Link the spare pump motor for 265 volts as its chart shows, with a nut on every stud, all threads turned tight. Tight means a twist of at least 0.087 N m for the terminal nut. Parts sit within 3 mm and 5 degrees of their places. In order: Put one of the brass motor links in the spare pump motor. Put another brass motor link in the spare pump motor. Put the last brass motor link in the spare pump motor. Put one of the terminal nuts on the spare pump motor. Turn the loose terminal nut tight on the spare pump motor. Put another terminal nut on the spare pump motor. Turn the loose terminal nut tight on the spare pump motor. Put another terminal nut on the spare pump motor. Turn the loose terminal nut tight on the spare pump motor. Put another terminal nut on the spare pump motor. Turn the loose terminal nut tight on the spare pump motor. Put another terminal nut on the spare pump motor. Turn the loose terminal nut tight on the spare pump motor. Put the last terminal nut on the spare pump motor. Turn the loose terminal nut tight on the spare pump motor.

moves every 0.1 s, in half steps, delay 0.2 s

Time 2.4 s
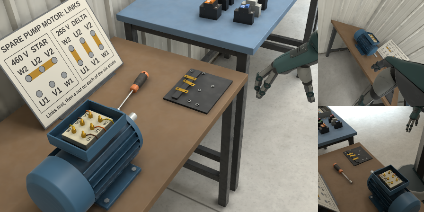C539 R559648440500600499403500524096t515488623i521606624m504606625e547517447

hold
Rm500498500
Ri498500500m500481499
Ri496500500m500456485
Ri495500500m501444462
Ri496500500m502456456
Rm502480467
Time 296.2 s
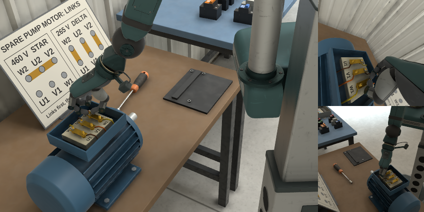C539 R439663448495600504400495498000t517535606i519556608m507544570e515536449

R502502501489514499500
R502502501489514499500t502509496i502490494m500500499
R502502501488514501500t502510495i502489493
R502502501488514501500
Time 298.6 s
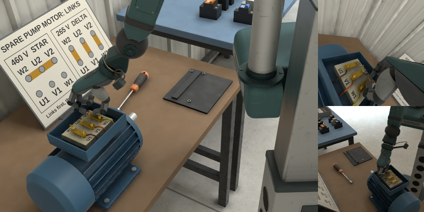C539 R439663448493599489402495519007t517531607i518563608m507543572e515536450

R498498499512486499500
R500498500t499500500m500500501
hold
hold
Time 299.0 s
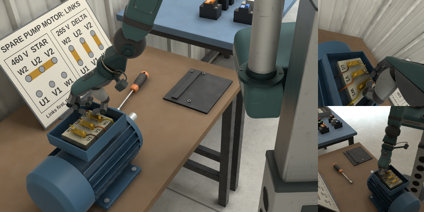C539 R439663448495600496401496510006t518532606i518563608m506543573e515536450

R500490500
R502476501
R508458506500502500500
R517446515500504500500t500498500i500501500
R539454539500508500500
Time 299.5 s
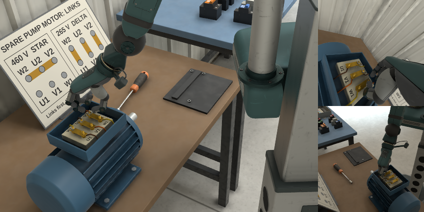C539 R439660448495600496401496510006t517532606i518563608m506543574e516534450

R561472562501512498500i500501500
R571490573501514498500
R572504576501516498500
R574516577502518496500
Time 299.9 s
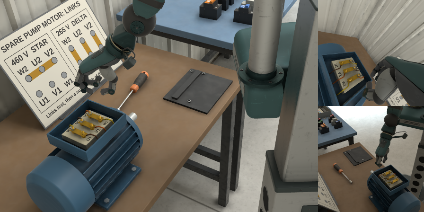C539 R447651456495600496401496515008t517530606i518564608m506543574e525525453

R574524577502518496500
R572530576502518496500
R570536575502520496500
R568544574501520498500
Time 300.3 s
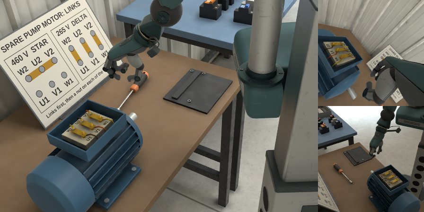C539 R463654472496600497404497528009t517530606i518564608m506543574e530522460

R568550574501520498500
R566554570502520496500
R563558567502520496500
R562564564501520498500
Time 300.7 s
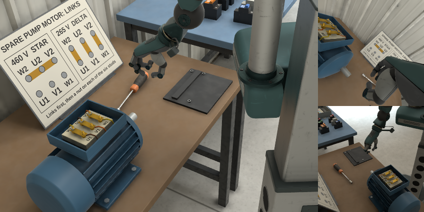C539 R478663487497600498409498542009t517530606i518564608m506543574e528526470

R560568563501520498500
R558568562501518498500
R559568561501520498500
R559570561501520498500
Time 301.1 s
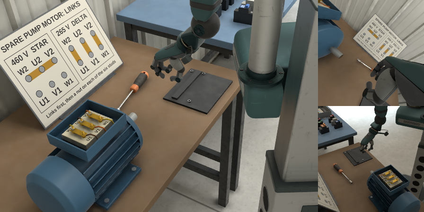C539 R491677500499600499417500556009t517530606i518564608m506543574e524537484

R557570557503520499500
R546568547502518501500
R532566534500512500500
R518556518500506500500
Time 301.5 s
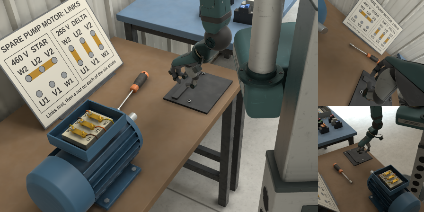C539 R503692513500600499426500567009t517530606i518564608m506543574e524552499

R510542507
R504522504
R501506503
hold
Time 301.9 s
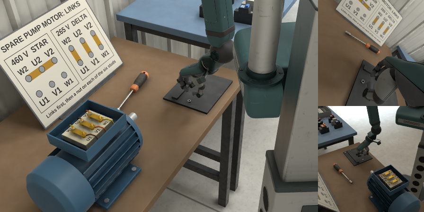C539 R507705517500600499431500572009t517530606i518564608m506543574e524564506

R501500498500500500500
R501502498
R495512497500498500500
R489522495501496498500
R491524496501496498500
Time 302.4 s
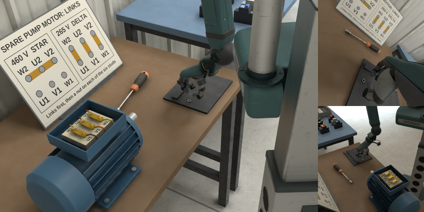C539 R508706517500600500431500572009t517530606i518564608m506543574e524566506

R495522497500498500500
R498514499
R498508499
hold
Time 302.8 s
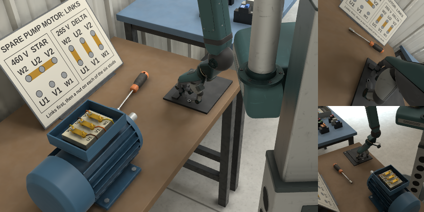C539 R506711516500600500429500570009t517530606i518564608m506543574e522570506

hold
Rt500505500i500495500
hold
Ri500495500
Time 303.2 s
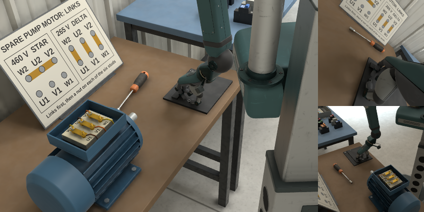C539 R506712516500600500429500570009t517530606i518564608m506543574e522572506

Ri501495499
Ri501495500
Rt501501500i501495500
Rt500502500i500495500
